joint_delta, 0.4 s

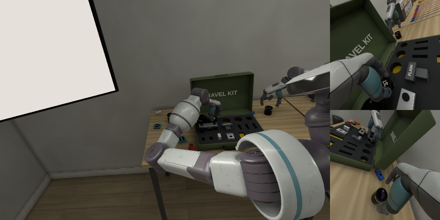R joints 96 59 -57 90 97 -68 -35, 794 -333 889, 0 1 -100, 53 85 1, 47, tips 21 12 153, 21 104 155, 9 54 92. L joints 91 40 -51 102 72 -72 -5, 772 83 885, 2 -3 -100, -57 82 -3, 35, tips 22 -27 153, 34 -82 155, 8 -83 154. Torso joints 347. Base. Camera -223 477 1601, 86 -6 -51, -15 -98 -14

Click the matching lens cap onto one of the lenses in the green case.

R500497499496500499498501t500500500i500500500m500500500 L486499496494491513492485t503463489i497518495m500518493 B500500500
